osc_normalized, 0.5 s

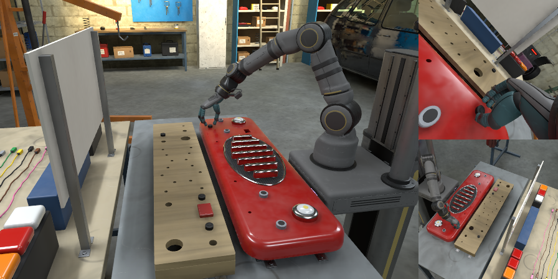R 438 -275 941, 0 0 -100, 100 0 0, 23, tips 13 20 104, 18 55 105, 4 55 106. Base. Camera 623 846 1374, -15 -90 -41, -99 16 0

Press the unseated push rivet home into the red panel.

[0.096, -0.016, -0.039, 0.000, 0.000, 0.000, 0.44, -0.001, 0.007, -0.001, 0.000, 0.006, 0.000, 0.000, 0.000, 0.000, 0.000, 0.000, 0.000]
